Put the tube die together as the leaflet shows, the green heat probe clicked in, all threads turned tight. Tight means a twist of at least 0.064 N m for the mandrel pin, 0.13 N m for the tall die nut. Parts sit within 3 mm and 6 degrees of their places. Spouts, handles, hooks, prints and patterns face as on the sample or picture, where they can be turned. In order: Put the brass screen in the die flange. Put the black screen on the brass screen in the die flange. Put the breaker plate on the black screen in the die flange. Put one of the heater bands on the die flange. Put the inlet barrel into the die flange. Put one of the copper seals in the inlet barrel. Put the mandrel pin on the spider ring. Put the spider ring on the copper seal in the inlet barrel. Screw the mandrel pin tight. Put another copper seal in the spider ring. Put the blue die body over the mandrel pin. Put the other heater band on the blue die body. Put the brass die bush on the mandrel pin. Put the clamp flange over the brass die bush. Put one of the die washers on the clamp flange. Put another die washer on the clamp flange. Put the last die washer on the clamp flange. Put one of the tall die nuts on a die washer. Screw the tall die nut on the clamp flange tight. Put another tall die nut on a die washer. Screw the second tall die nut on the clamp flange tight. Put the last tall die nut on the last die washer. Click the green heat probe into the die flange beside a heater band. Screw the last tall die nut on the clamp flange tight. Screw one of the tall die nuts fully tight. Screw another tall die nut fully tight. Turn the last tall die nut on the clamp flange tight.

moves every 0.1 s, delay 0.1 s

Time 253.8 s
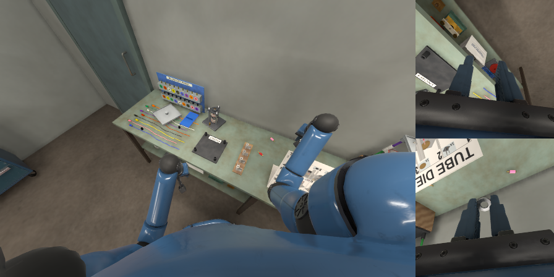C555 R624652357522592531428494569020e576647287 L469678317505598518403509478037e449656237

B510500510
B516501518
B521503525
B526504530
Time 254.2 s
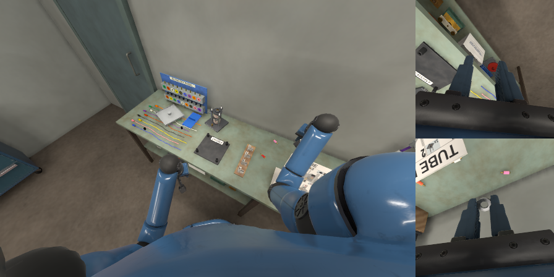C555 R622653357521592532428493569020e573647287 L468678318504598519403508478037e446656238

B530504534
B533504538
B535504541
B536504542
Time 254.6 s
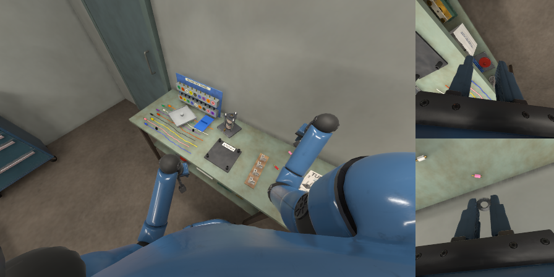C555 R623652357522592531428493569020e575647286 L468678317505598518403509478037e448656237

B536504543
B536504542
B535504541
B532504538
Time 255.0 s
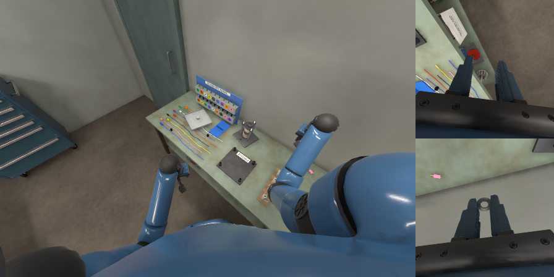C555 R623653357521593531428493569020e574647286 L468678317504598518403508478037e447656237

B529504534
B525503529
B520502524
B515501518
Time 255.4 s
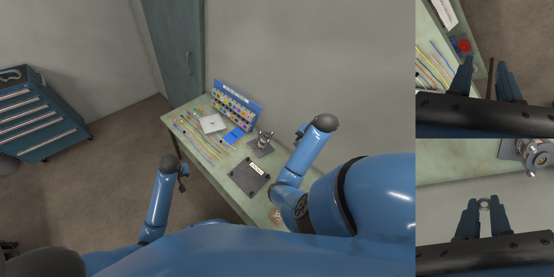C555 R623653357522593531428494569020e575647286 L468678317505598518403509478037e448656237

B510501512
hold
hold
hold
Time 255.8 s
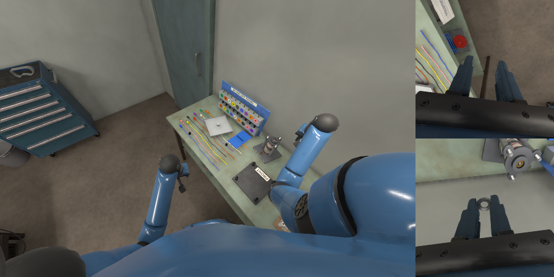C555 R623653356522593531428494569020e575647286 L468678317505598518403509478037e448656236

hold
hold
hold
R497505504498499501500
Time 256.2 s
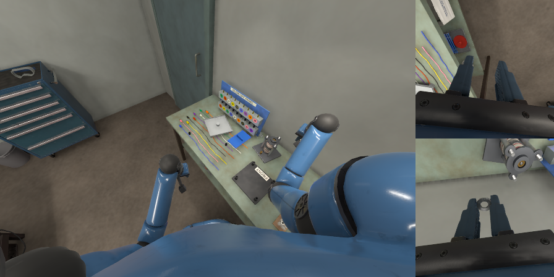C555 R623652357521592532428493569020e574647287 L468678317504598518403508478037e447656238

R495510507496498502500
R491519511493496504500
R487527516490495505500
R484532520488494506500
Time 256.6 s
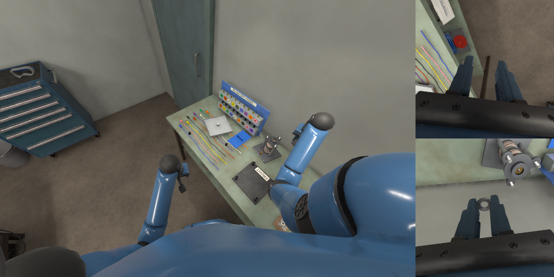C555 R621657360517595526426495567020e575646289 L468678317505598518403509478037e448656237

R482534522487493507500
R483533521488493507500
R485529519489494507500
R489520513492495505500
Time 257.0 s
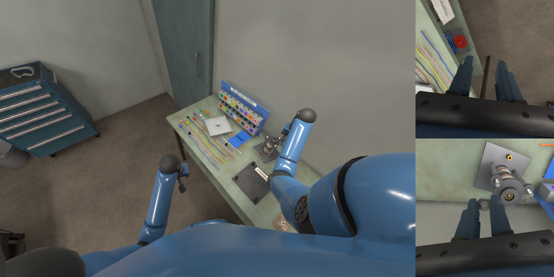C555 R613672369506599508420500559020e575642297 L468678317505598518403508478037e448656237

R493512508496497503500
R497505503499499502500
hold
R500499499500500500500
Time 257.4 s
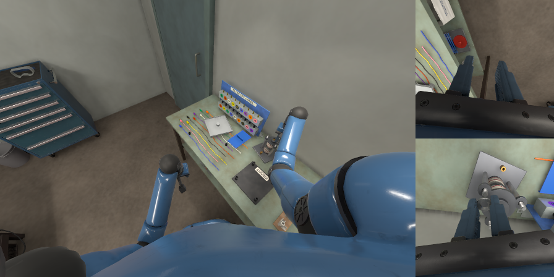C555 R610679373500600500417500555020e576638303 L468678317505598518403508478037e448656237

R500500500
hold
R500500500
R499505500
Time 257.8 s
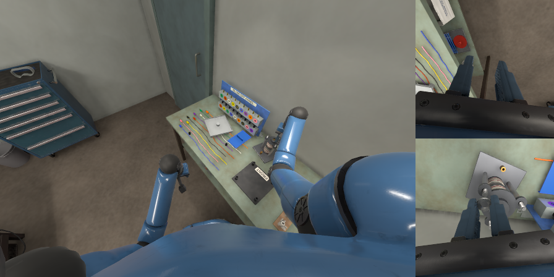C555 R610679373500600500417500555020e576638303 L468678317505598518403509478037e448656237

R498510499
R499514499
R500516500
R500514500
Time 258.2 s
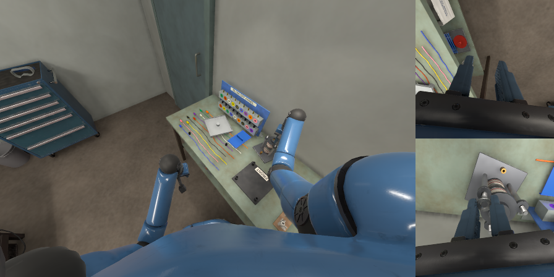C555 R610683373500600500417500555020e575639302 L468678317505598518403509478037e448656237

R500509500
R500504500
hold
hold
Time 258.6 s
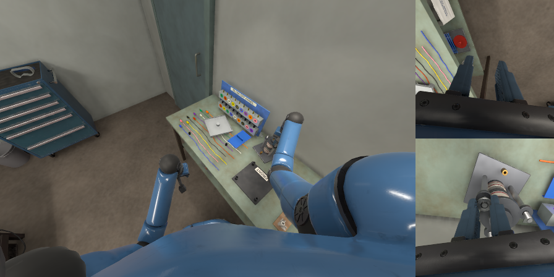C555 R609687373500600500417500555020e575639301 L468678317505598518403508478037e448656237

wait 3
R500499499
hold
hold
R500503499
R500507499
R500509499
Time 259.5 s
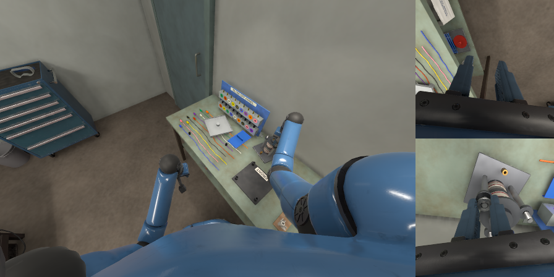C555 R610688373500600500417500555020e575639301 L468678317505598518403509478037e448656237

R500508499500500500510
R500505499500500500506
hold
hold
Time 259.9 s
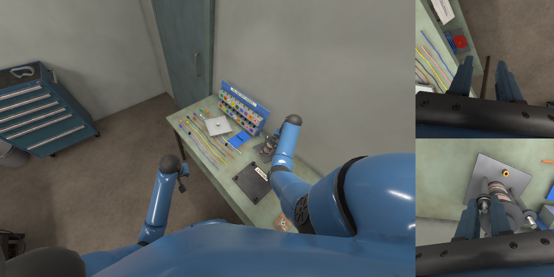C555 R610691373500600501417500555020e575640301 L468678317505598518403509478037e448656237

R500499500
R500493500
R500485499500501500510
R503476492501506499500
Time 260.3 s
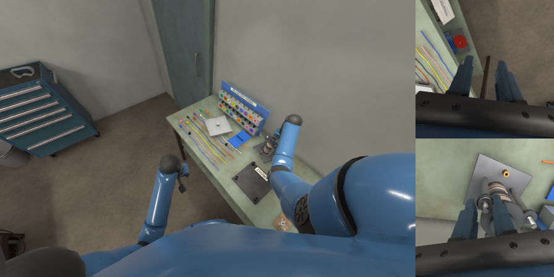C555 R610690373500600500417500555026e575640301 L468678317505598518403508478037e448656237

R505471482502512497500
R509475469504519495500
R513481459506526494500
R514485454507529494500
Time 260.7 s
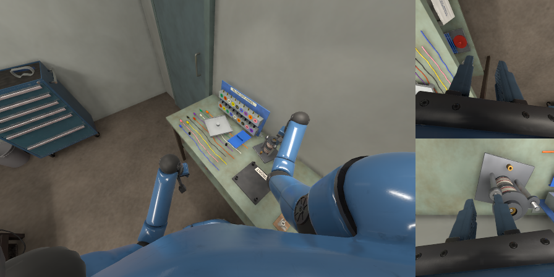C555 R612679365505600504428501569036e574643295 L468678317505598518403508478037e448656237

R514486454508530494500
R514485454509530494500
R514485453509530495500
R514484453509530496500
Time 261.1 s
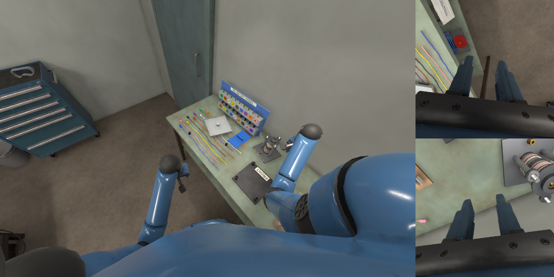C555 R618672345517598512465495593036e569651279 L468678317505598518403508478037e448656237

R514484453510529497500
R513483453511529497500
R513482453511529498500
R513481452512529499500
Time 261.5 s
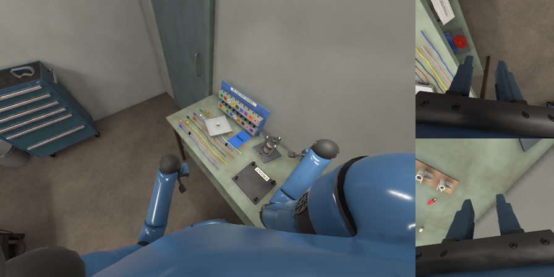C555 R625665325528594517508480598036e564655266 L468678317505598518403509478037e448656237

R512481453512529499500
R512482455512527499500
R511484458511525499500
R509488469508519499500
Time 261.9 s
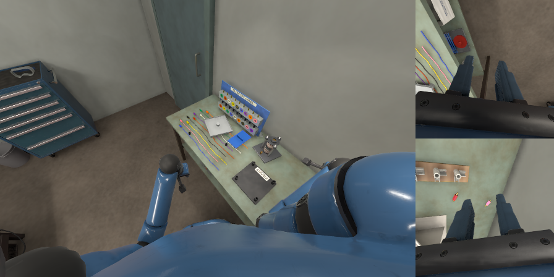C555 R630656304537590521547462580036e559656258 L468678317505598518403509478037e448656237

R506492481505511500500
R503496491503505500500
hold
hold
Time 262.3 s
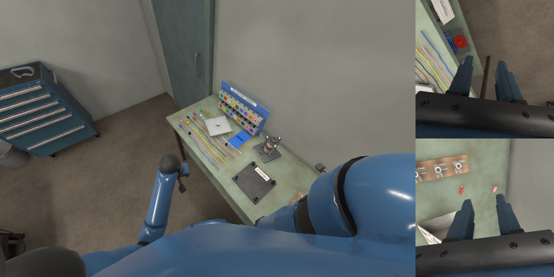C555 R633653294542588522561455565036e557656256 L468678317505598518403509478037e448656237

hold
B499500500
B494499500
B486497500
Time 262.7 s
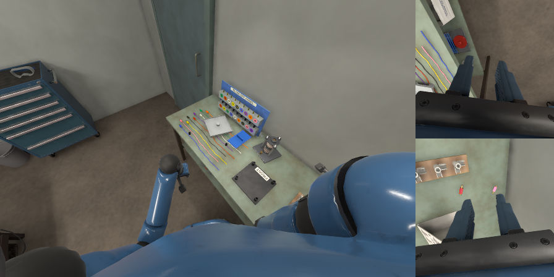C555 R633653294542588521561455565036e557656256 L468678317505598518403509478037e448656237

B476495500
B467494500
B458492500
B451491500
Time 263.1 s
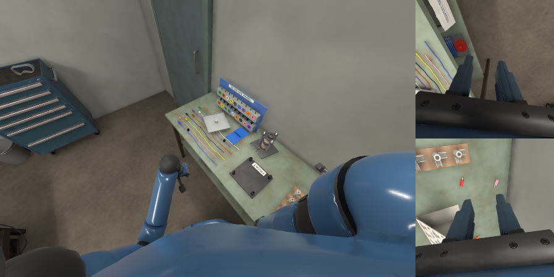C555 R633653294542588521561455565036e556656257 L468679317505598518403509478037e447656238

B445490500
B440489500
B437488500
B435487500
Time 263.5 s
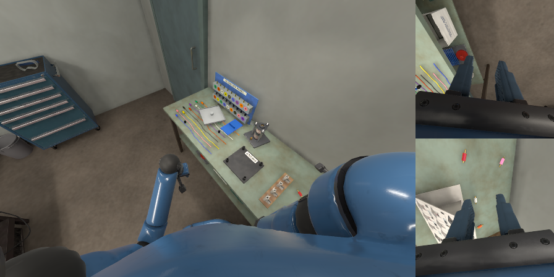C555 R633653294542588521561455565036e556656259 L468678317505598518403509478037e447656240

B434487500
B435488500
B438489500
B442489500
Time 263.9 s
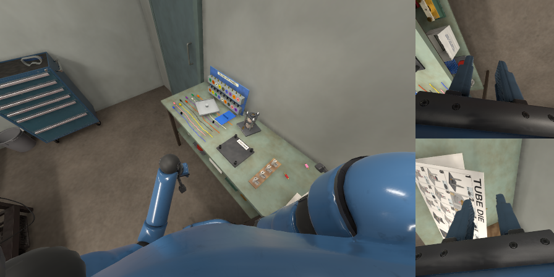C555 R633653295542588522561455565036e555656260 L468678317504598518403508478037e446656241

B447490500
B454491500
B462492500
B470494500
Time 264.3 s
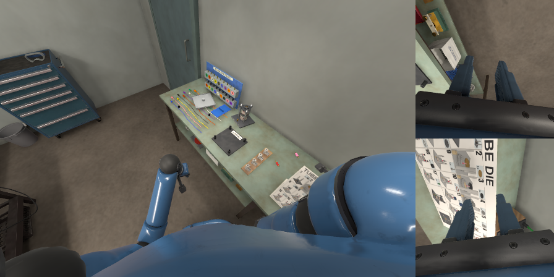C555 R633653295542588522561455565036e556656259 L468678318504598519403508478037e446656240

B479496500
B488498500
hold
B499498498
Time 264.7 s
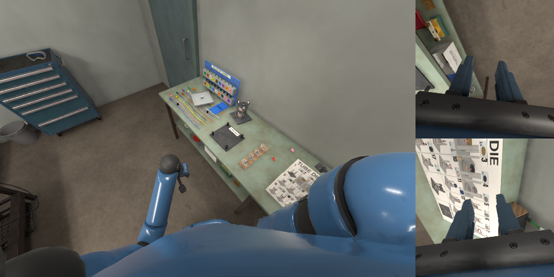C555 R633653295542588522561455565036e556656257 L468678318504598519403508478037e447656239

B499494495
B497491491
B495488488
B493485485
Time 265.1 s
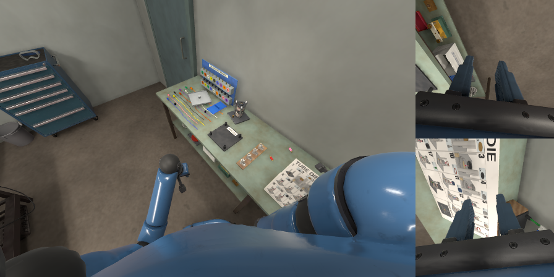C555 R633652294542588521561455565036e557656256 L469679317505598518403509478037e448656236

B492482483
B491479480
B490477477
B489475474
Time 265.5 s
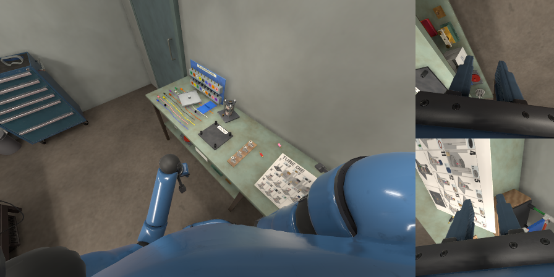C555 R633652294542588522561455565036e555656257 L468678317505598518403509478037e446656237

B489472471
B488469469
B486467467
B485465465
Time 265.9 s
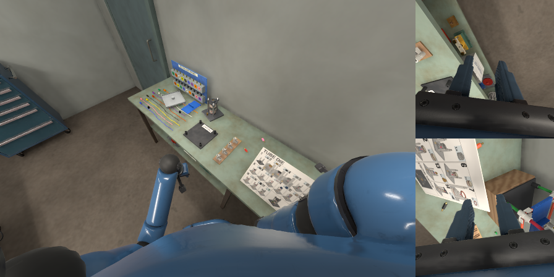C555 R633653294542588521561455565036e555656257 L468678317505598518403509478037e446656237

B484464463
B484462462
B483460460
B482458458
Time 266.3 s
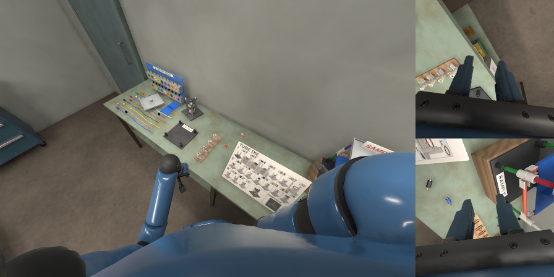C555 R633653294542588522561455565036e554656257 L468678317505598518403509478037e445656237

B481458457
B481457456
B481456455
B481455454
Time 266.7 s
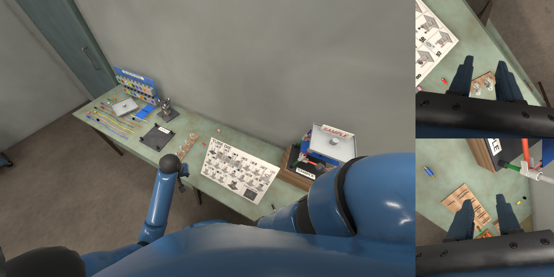C555 R633653294542588521561455565036e553656257 L468678317504598518403508478037e445656236

B480454454
B480454453
B480454453
B480455453
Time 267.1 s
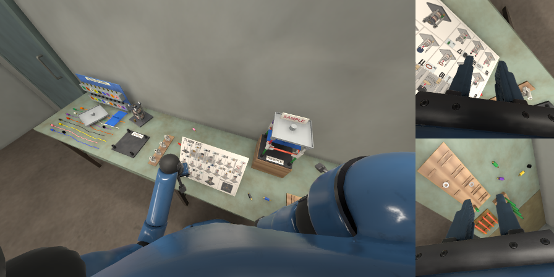C555 R633653294542588521561455565036e553656257 L468678317504598518403508478037e445656236

B480455454
B481455455
B481456456
B481457456
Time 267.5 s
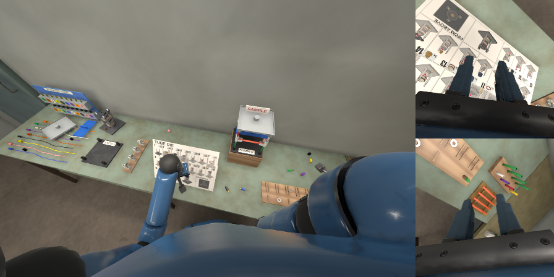C555 R633653294542588522561455565036e554656257 L468678317504598518403508478037e445656237

B482458457
B483459459
B483461460
B484462462
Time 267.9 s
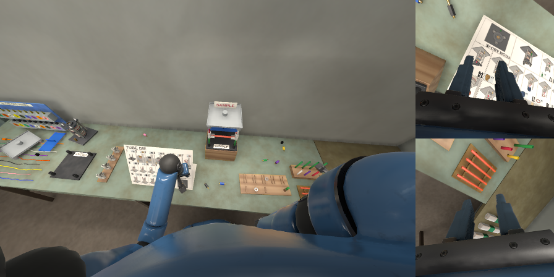C555 R633653294542588522561455565036e554656257 L468678317504598518403508478037e445656237

B485464464
B486466466
B486469468
B488471470
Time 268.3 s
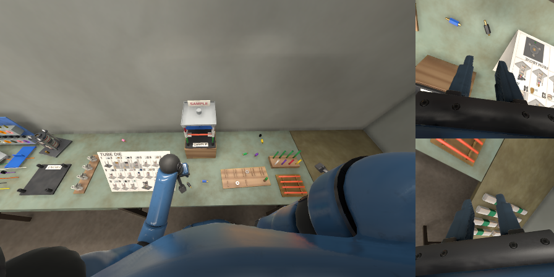C555 R633653294542588522561455565036e554656257 L468678317504598518403508478037e445656237

B489473473
B490475475
B491478478
B492481481
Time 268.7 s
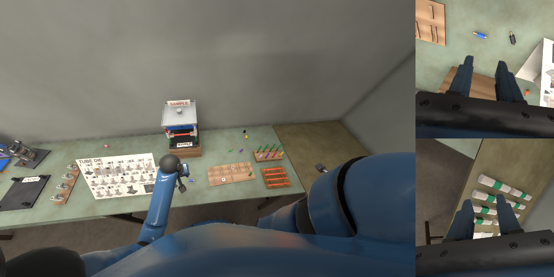C555 R633653294542588522561455565036e555656257 L468678317504598518403508478037e446656237

B494484484
B495487487
B496490490
B497493492
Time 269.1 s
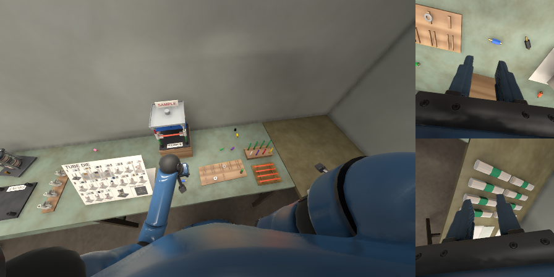C555 R633653294542588522561455565036e556656256 L468678317504598518403508478037e446656237

B498496495
hold
hold
hold
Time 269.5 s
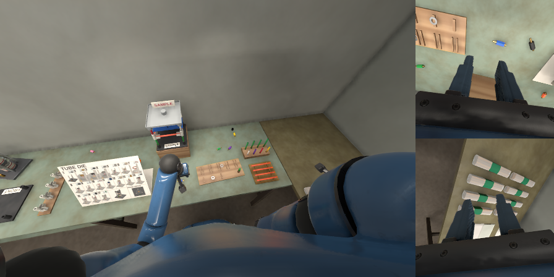C555 R633653294542588522561455565036e556656256 L468678317504598518403508478037e447656237

hold
hold
hold
L505504501500501500500
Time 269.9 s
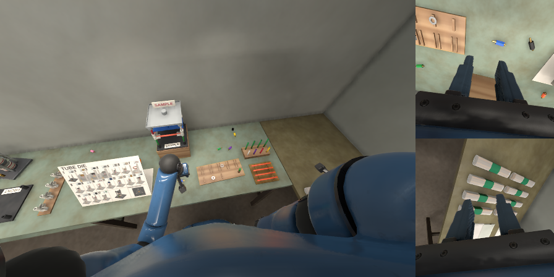C555 R633653294542588521561455565036e557656256 L468678317505598518403509478037e448656237

L510509503499502501500
L518517507498504501500
L526524510497506502500
L531529511496507502500
